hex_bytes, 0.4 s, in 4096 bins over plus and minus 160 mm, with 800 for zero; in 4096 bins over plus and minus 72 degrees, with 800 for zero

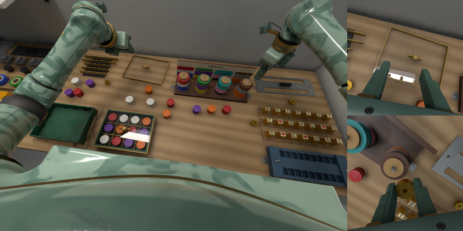R 344 419 385, 0 100 -1, 75 1 66, 26. L -199 387 485, 9 82 57, 99 -1 -14, 47. Base. Camera 568, 0 90 43, 100 0 0

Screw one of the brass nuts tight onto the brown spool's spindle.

8EA7546F98008006ABD4B80080080080080080092B800800800
